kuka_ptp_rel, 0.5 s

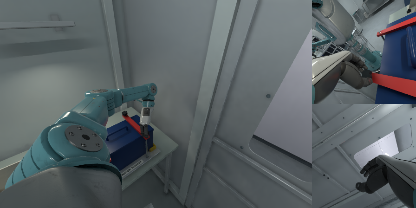R joints -12 30 23 131 15 -57 5, 433 -444 1026, 43 -31 -85, 89 -2 46, 30, tips 15 24 124, 21 69 125, 4 69 125. L joints 48 70 -51 58 104 -107 -141, 328 540 948, 1 -1 -100, 59 81 0, 27, tips 16 -26 124, 21 -68 125, 4 -68 125. Torso joints 383. Base. Head 57 33. Camera 93 75 1460, 46 70 -54, 84 -54 0

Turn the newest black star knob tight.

R: PTP_REL {A1 0.11, A2 0.09, A3 0.00, A4 -0.03, A5 0.07, A6 -0.09, A7 0.02}
L: PTP_REL {A1 3.99, A2 -1.12, A3 -4.65, A4 0.59, A5 -3.47, A6 -2.45, A7 -6.83}
L: GRIP(12.6)
